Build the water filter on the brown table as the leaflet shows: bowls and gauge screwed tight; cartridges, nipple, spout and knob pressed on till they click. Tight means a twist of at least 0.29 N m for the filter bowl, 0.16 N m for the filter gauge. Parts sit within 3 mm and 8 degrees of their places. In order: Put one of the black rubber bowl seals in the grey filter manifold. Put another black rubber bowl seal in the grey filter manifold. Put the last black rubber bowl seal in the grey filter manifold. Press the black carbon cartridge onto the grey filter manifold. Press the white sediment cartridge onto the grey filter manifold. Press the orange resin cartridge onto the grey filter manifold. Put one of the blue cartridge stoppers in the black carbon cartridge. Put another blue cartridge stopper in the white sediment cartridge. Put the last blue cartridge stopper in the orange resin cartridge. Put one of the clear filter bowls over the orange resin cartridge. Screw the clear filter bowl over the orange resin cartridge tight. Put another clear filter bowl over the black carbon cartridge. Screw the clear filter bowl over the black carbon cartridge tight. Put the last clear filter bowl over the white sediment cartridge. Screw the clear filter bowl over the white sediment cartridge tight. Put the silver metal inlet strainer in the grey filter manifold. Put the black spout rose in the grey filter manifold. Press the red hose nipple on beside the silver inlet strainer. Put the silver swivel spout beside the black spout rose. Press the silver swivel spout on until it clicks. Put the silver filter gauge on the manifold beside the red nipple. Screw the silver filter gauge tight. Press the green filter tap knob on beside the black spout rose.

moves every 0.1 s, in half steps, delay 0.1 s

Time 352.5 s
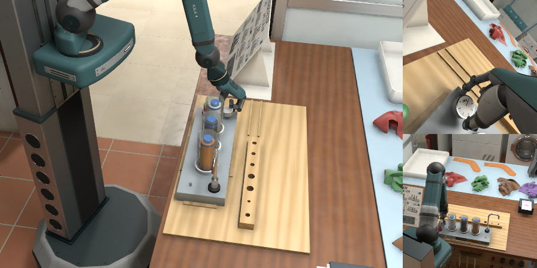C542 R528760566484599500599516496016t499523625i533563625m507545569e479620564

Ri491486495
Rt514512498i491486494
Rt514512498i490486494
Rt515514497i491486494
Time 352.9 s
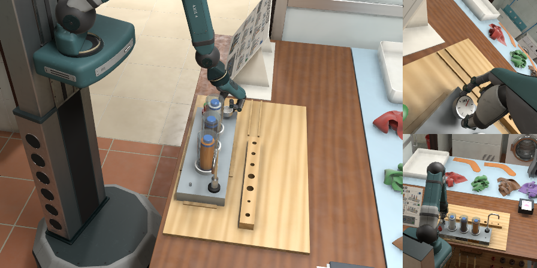C542 R528760566484599500599516496017t502522625i531562625m507545569e479620564

Rt515515497i491486494
Rt515517496i492485494
Rt514518496i493485495
Rt512519496
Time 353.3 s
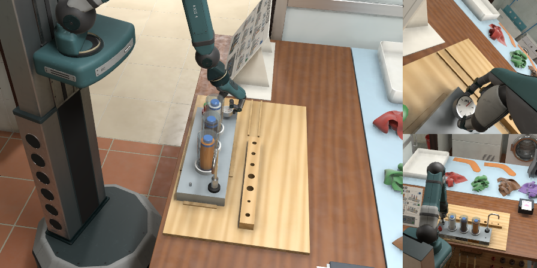C542 R528760566484599500599516496022t509518625i522565625m507545569e479620564

Rt506501499i496501500
Rt503498499i498503500
Rt502497500i499505500
Rt498498500i502503500
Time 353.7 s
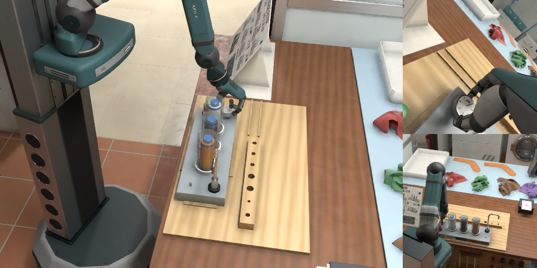C542 R528760566484599500599516496026t517516624i515568625m507545569e479620564

Rt491500500i509501500
Rt484503500i515497500
Rt483507500i517494500
Rt489508500i510493500
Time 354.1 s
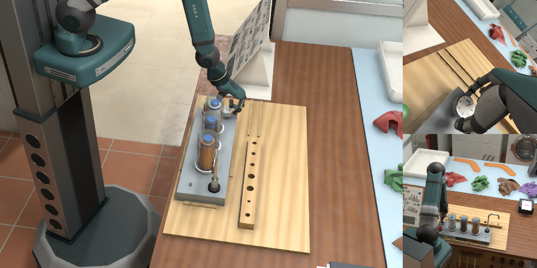C542 R528760566484599500599516496027t506515625i527569625m507545569e479620564

Rt499512500i501489499
Rt508516499i493484496
Rt511517498i491483494
Rt513512499i491485495
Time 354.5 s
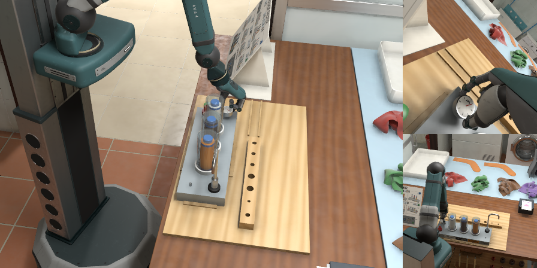C542 R528760566484599500599516496015t500524625i533562625m507545569e479620564

Rt514511499
Rt514512498i490486494
Rt515513498i490486494
Rt515514497i490486494
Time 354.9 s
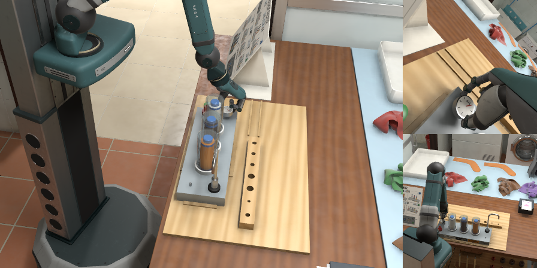C542 R528760566484599500599516496018t503522624i529563625m507545569e479620564

Rt516516496i492485494
Rt515517496i493485494
Rt513518496
Rt511519496i497484495
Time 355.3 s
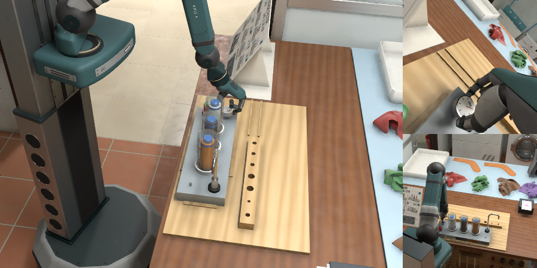C542 R528760566484599500599516496023t512518625i519566625m507545569e479621564

Rt504499499i497502500
Rt503496499i499505500
Rt501496499i501505500
Rt494498500i506502500
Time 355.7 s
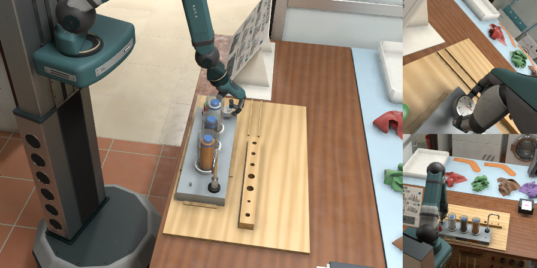C542 R528760566484599500599516496028t517515624i515570625m507545569e479620564

Rt486502500i513499500
Rt482506500i517495500
Rt486508500i514493500
Rt495510500i505490499
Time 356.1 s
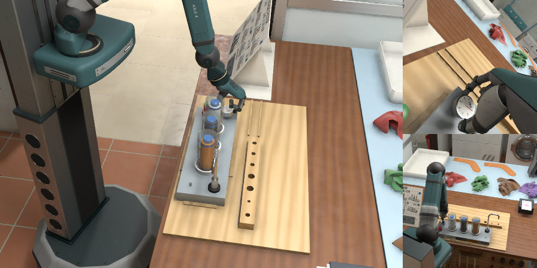C542 R528760566484599500599516496023t500518624i533567625m507545569e479620564

Rt505515500i496486497
Rt511518499i491483495
Rt514512500i491485496
Rt513512499
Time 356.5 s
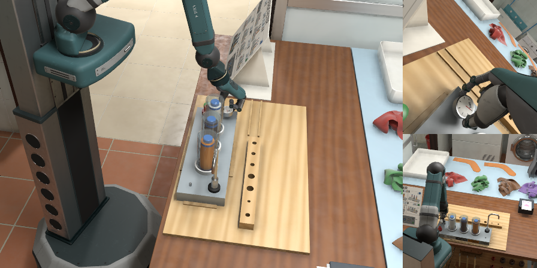C542 R528760566484599500599516496014t501524625i533562624m507545569e479620564

Rt514512499i490486495
Rt514513498i490486494
Rt515514497i490486494
Rt515515496i491486494
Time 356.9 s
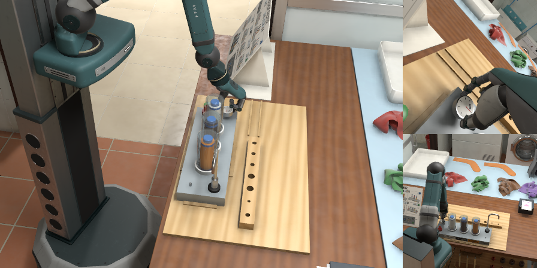C542 R528760566484599500599516496019t504521625i528563625m507545569e479620564

Rt515517496i492485494
Rt514518496i493485495
hold
Rt506501500i496501500
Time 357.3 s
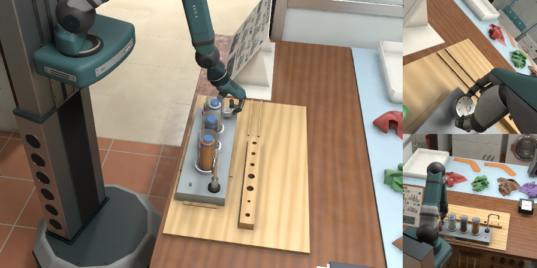C542 R528760566484599500599516496024t514517625i518566625m507545569e479620564

Rt503498499i498504500
Rt502497499i499505500
Rt497498500i503503500
Rt489500500i510500500
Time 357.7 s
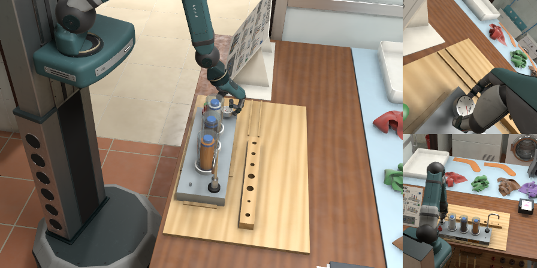C542 R528760566484599500599516496028t518515624i515570625m507545569e479620564

Rt483504500i516496500
Rt483507500i516494500
Rt491509500i509492499
Rt501513500i499488498
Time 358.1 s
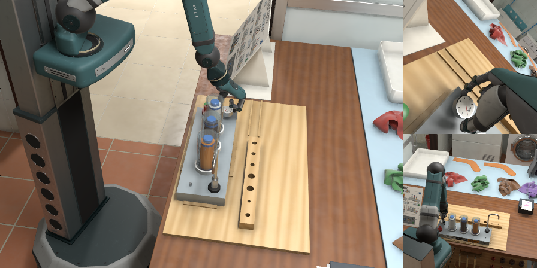C542 R528760566484599500599516496021t498520625i534565625m507545569e479620564

Rt509517499i492484496
Rt511517498i490483495
Rt514512499i491485495
Ri491486495
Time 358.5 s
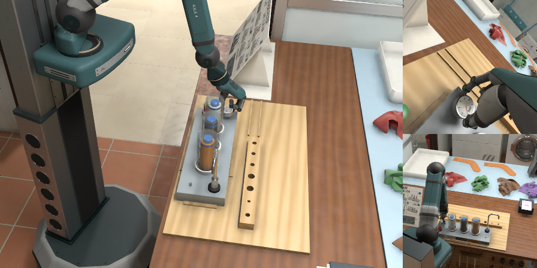C542 R528760566484599500599516496014t500525624i532562625m507545569e479620564

Rt515512498i491486494
Rt515513497i490486494
Rt515515497
Rt515516496i492485494
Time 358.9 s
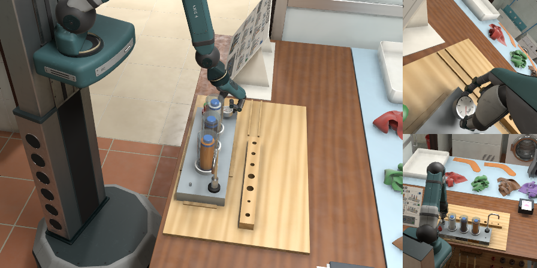C542 R528760566484599500599516496020t505520625i526565625m507545569e479620564

Rt514518496i494485494
Rt513519496i495484495
hold
Rt504499499i497503500
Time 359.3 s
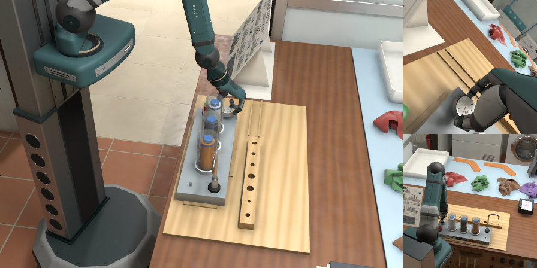C542 R528760566484599500599516496024t515517625i516566625m507545569e479620564

Rt502496499i499505500
R500500500t499497499i501505500
Rt492499500i508502500
Rt485502500i515498500
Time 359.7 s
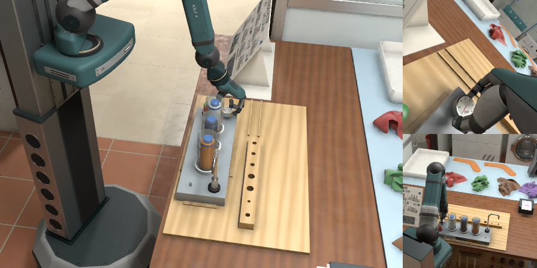C542 R528760566484599500599516496029t517514624i516571625m507545569e479620564

Rt482506500i517494500
Rt487508500i512493500
Rt497511500i503490499
Rt507516500i494485497
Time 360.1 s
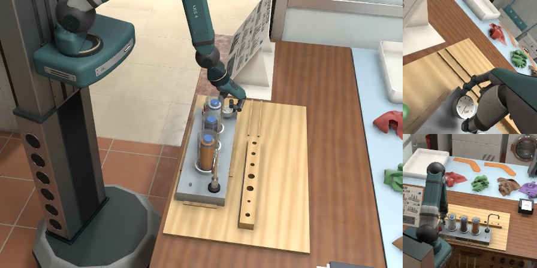C542 R528760566484599500599516496021t498520624i534565625m507545569e479620564

Rt511518499i490483495
Rt514512499i491485495
Ri491486495
Rt515512498
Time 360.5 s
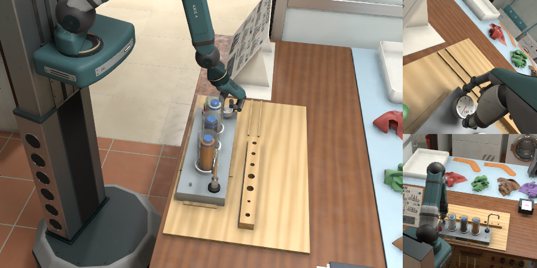C542 R528760566484599500599516496015t501524625i532562625m507545569e479620564

Rt515513498i491486494
Rt515514497i491486494
Rt516515497i491486494
Rt515517496i492485494
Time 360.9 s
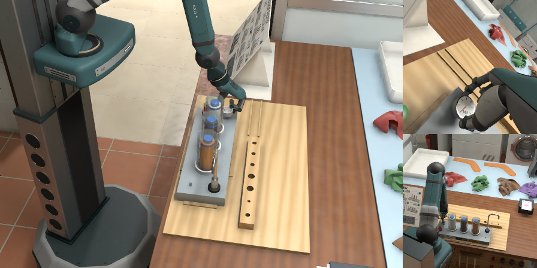C542 R528760566484599500599516496021t506519625i525564625m507545569e479621564

Rt514518496i494484495
hold
Rt505500499i496502500
Rt503497500i498505500
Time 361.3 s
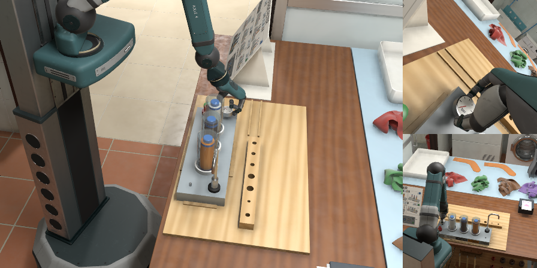C542 R528760566484599500599516496024t516517625i516566625m507545569e479621564

Rt501497500
Rt496498500i505503500
Rt488501500i512499500
Rt482505500i517495500
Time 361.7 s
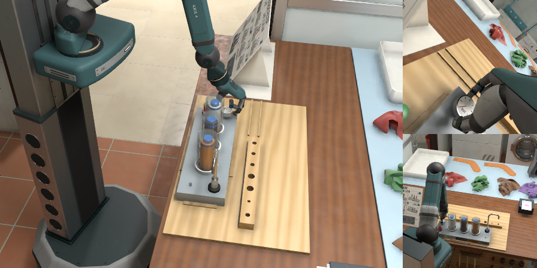C542 R528760566484599500599516496029t515514625i517571625m507545569e479620564

Rt484507500i515494500
Rt493509500i507492499
Rt504514500i498487498
Rt510518498i491483495
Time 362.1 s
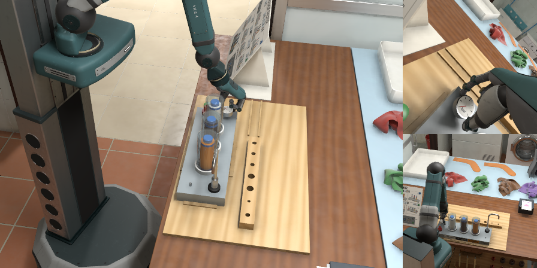C542 R528760566484599500599516496018t498522625i534564625m507545569e479620564

Rt514513499
Ri491486495
Rt514512499i491486495
Rt514513498i491486495
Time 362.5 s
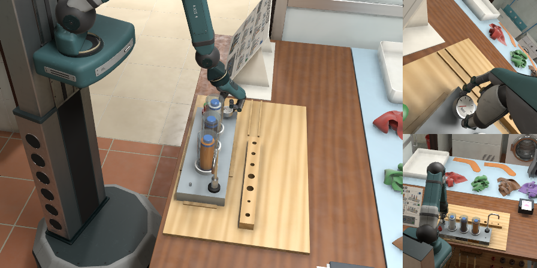C542 R528760566484599500599516496016t502523625i532562625m507545569e479621564

R498500499t515514497i491486494
Rt516515497i491486494
Rt515516496i491486494
Rt514518496
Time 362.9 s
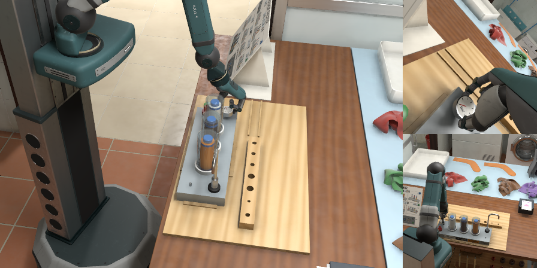C542 R528760566484599500599516496022t508519625i524565625m507545569e479621564

Rt512519496i495484495
Rt506501499i496501500
Rt504498499i497503500
Rt502497499i499505500
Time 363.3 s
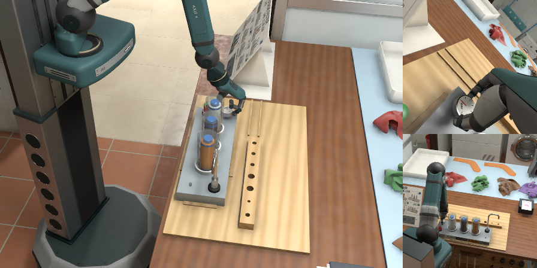C542 R528760566484599500599516496025t516516625i515567625m507545569e479621564

Rt498498500i502503500
Rt491500500i509501500
Rt484503500i516497500
Rt482507500i517494500
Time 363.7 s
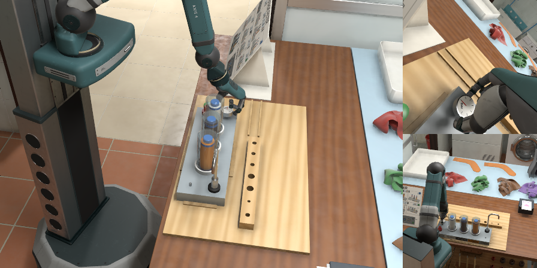C542 R528760566484599500599516496029t512514624i521571625m507545569e479620564

Rt489508500i511492500
Rt499512500i501489498
Rt509516499i493485496
Rt511517499i490483495
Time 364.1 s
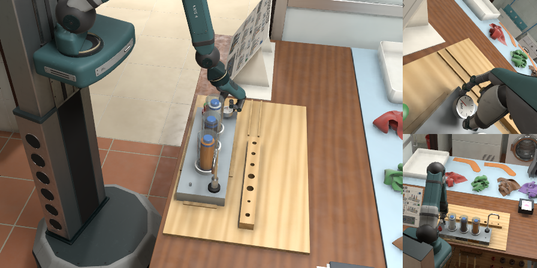C542 R528760566484599500599516496015t499524624i534563625m507545569e479620564

Rt514512499i491485495
Ri491486495
Rt514512498i490486494
Rt515513497i490486494
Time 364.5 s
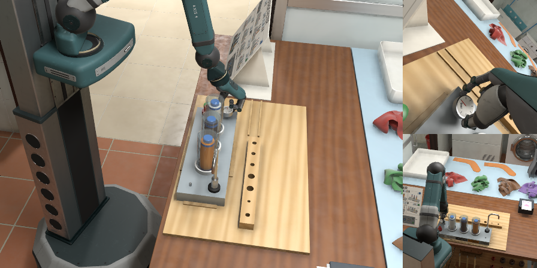C542 R528760566484599500599516496016t502523625i531563625m507545569e479621564

Rt515514497i490486494
Rt515516496i491485494
Rt514517496
Rt512519496i495484495
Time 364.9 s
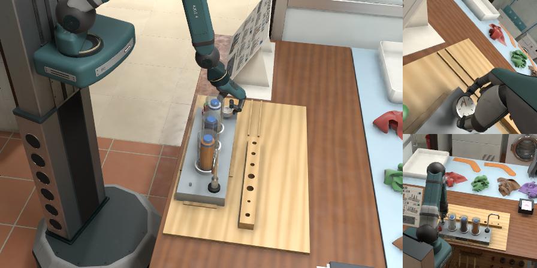C542 R528760566484599500599516496023t511518625i521566625m507545569e479621564

Rt510520496
Rt504500499i497502500
Rt502497499i499505500
Rt500497499i501505500
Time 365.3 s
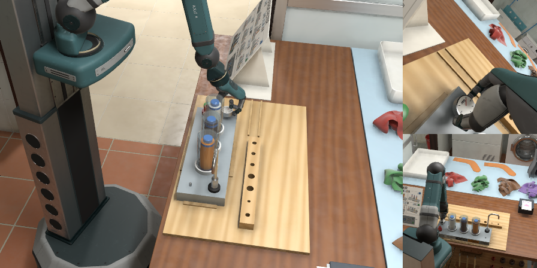C542 R528760566484599500599516496025t518516625i515568625m507545569e479621564

Rt493498500i506503500
Rt486501500i513499500
Rt482505500i517494500
Rt486508500i514492500
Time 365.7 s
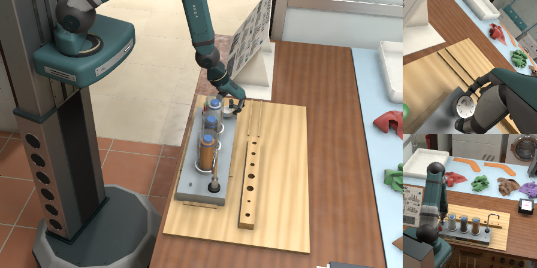C542 R528760566484599500599516496029t508515624i524571625m507545569e479620564

Rt495510500i505490499
Rt505515500i496486497
Rt510518499i490483495
Rt513512500
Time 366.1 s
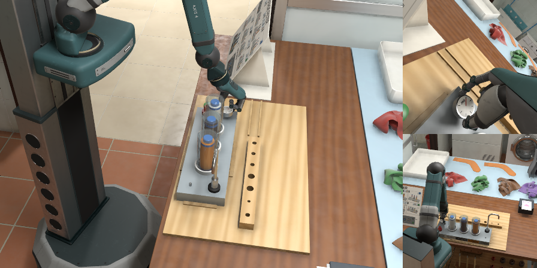C542 R528760566484599500599516496015t500524624i534562625m507545569e479620564

Rt514512499i491486495
Ri491486495
Rt514513497i490486494
Rt515514497i490486494
